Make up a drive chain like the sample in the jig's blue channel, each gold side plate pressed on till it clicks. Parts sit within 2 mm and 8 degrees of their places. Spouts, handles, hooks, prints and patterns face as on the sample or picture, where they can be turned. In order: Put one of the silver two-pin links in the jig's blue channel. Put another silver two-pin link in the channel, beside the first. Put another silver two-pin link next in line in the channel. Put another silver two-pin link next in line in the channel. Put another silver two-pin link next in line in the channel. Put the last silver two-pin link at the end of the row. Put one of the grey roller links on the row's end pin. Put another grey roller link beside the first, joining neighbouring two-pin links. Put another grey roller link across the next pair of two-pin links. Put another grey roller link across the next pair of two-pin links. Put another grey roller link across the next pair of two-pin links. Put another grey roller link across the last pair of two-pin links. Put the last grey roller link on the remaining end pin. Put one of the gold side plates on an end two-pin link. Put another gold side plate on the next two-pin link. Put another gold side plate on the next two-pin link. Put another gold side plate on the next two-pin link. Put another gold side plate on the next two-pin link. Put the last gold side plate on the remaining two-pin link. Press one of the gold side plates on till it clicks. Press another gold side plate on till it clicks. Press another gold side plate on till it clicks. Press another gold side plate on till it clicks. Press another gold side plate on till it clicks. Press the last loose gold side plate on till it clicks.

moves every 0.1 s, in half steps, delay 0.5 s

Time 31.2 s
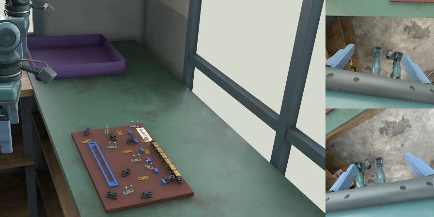C526 R429620452500600500518500402110e368586411 L404620559500600500519500402110e333581579

hold
B503501501
B511505505
B523510510
B534515516
B544519520
B552522524
B557525526
B561527528
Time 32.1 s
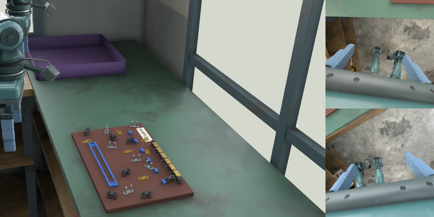C526 R431620454501600500519500402110e370586412 L405619562500600500520500402110e334581580

B562527528
B561527529
B558525527
B553523524
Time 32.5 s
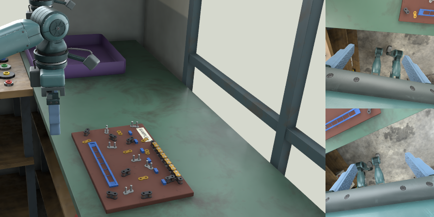C526 R450620475500600500525500403110e389586427 L418620580500600500526500403110e344581593

B545520521
B536516517
B526511512
B515506507
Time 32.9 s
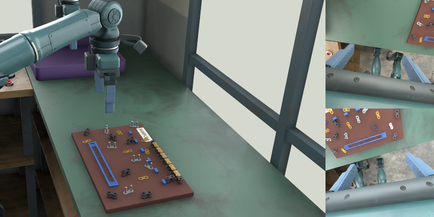C526 R473620505500600500533500406110e416586452 L433620607500600500534500406110e358581613

hold
hold
hold
hold
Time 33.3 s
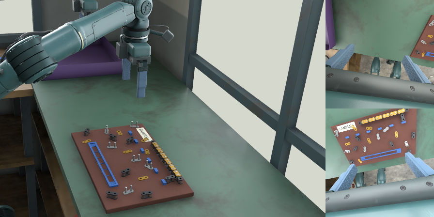C526 R488620527500600500538500408110e436586473 L441620627500600500539500408110e367581630

hold
hold
hold
R500516500500500500460
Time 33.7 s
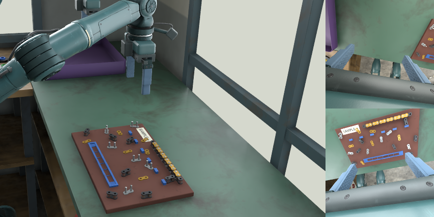C526 R489620529500600500539500408110e439586476 L442620629500600500540500408110e369581633

R502538500500502500460
R503578497500502500460
R503610495500504500460
R505630495500504500460
R505634495500504500460
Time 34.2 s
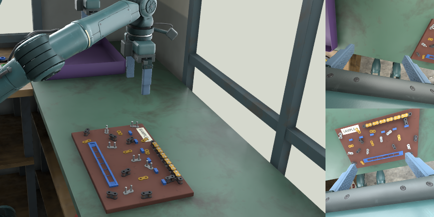C526 R489620529500600500539500408110e439586476 L442620629500600500540500408110e369581633

R503632495500504500460
R503626495500504502460e527558482
R501598498500502502463e524556486
R502566500e517542492
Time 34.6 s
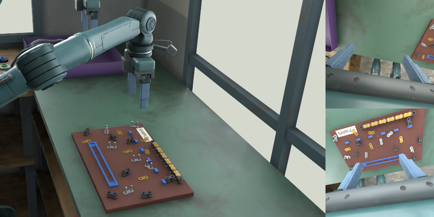C526 R490635529500600500538500407081e442591471 L442620629500600500540500408110e369581633

R500530500
hold
hold
hold
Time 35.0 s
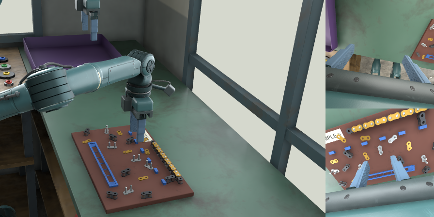C526 R491662528500600500535500406045e447602466 L442620629500600500540500408110e369581633

hold
R502508500500502500500
R502518500
R501526498
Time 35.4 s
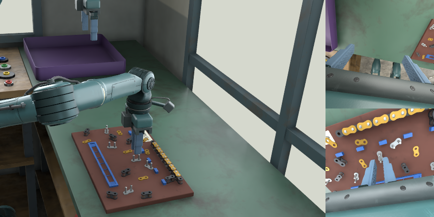C526 R491671528500600500535500406017e449607465 L442620629500600500540500408110e369581633

R500524498500500500484
R500516500
hold
R500502500
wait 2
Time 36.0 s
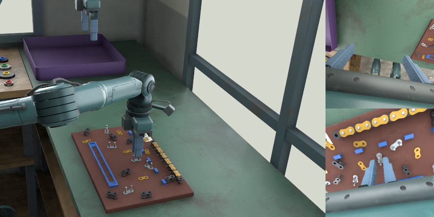C526 R492674527500600500534500406017e450608465 L442620629500600500540500408110e369581633

hold
hold
R500492500
R500480500
R500468502
